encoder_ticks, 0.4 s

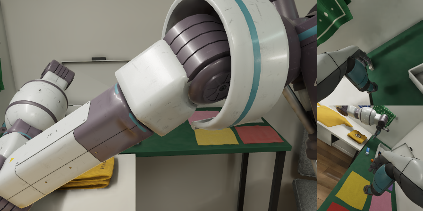R joints 92 69 -63 134 87 -61 -5, 520 -157 165, 0 0 -100, 38 93 0, 57, tips 21 19 153, 30 96 154, 6 96 155. L joints 59 49 -25 106 16 -112 85, 709 482 53, 1 3 -100, -34 -94 -3, 80, tips 21 -8 153, 30 -108 155, 5 -108 155. Torso joints 412. Base. Camera -345 500 519, 84 -41 -35, -44 -90 -1
3092,2831,1331,3577,3041,1359,1986,57,21,19,153,30,96,154,6,96,155,2718,2601,1765,3258,2233,779,3020,80,21,-8,153,30,-108,155,5,-108,155,412,0,0,2048

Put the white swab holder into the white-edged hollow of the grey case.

3092,2831,1331,3577,3041,1359,1986,57,21,19,153,30,96,154,6,96,155,2720,2614,1778,3218,2240,818,2994,80,21,-8,153,30,-108,155,5,-108,155,412,0,0,2048
